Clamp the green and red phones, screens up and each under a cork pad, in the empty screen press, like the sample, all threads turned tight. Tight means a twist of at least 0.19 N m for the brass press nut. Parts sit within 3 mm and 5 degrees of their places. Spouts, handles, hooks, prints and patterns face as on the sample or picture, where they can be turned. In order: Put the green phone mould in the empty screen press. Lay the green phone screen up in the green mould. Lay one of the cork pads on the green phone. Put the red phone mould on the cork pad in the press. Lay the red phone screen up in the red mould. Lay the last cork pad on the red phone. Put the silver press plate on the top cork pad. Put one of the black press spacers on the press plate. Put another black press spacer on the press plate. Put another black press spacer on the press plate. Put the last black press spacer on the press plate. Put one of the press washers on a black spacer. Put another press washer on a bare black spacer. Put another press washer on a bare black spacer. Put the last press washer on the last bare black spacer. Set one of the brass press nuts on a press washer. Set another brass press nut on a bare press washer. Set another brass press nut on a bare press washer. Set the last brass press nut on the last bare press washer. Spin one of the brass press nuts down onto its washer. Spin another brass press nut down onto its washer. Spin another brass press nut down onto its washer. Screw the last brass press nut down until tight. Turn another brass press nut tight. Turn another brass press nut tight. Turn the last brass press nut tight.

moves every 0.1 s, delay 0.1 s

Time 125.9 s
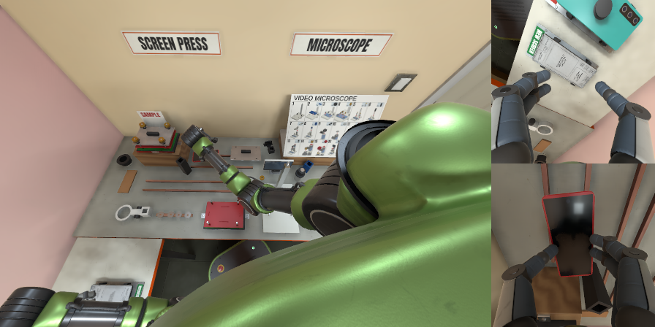C559 R448685376500600500511500401047t500468645i512533647m488533647e511646300 L367675219500600500411500454067t500543645i512459647m488458646e458657213

R501467500e499470501 L501467500e497472500
R501470500e500471501 L501470500e499472500
R501470500e500471501 L501471499e499472500
R501471499e500471500 L501472499e500472500
R501470499e500471500 L501471499e500471500
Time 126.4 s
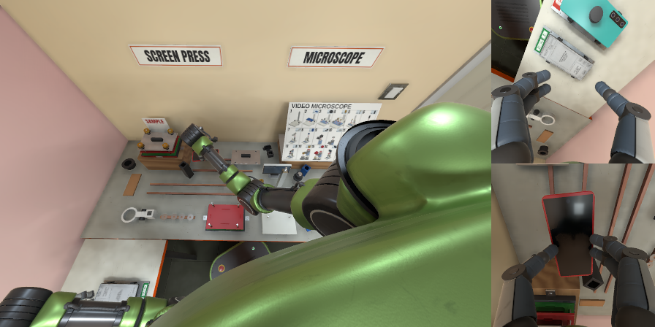C559 R448684376500600500511500401047t500468645i512533647m488533647e511647300 L367673219500600500411500454067t500543645i512459647m488458646e457658213

R501469499e500470500 L501470499e500471500
R501470499e500470500 L502471499e500470500
R501470500e500470501 L502471499e500471500
R501470500e500471501 L502471500e500471500
R501470500e500471501 L501471500e499472500
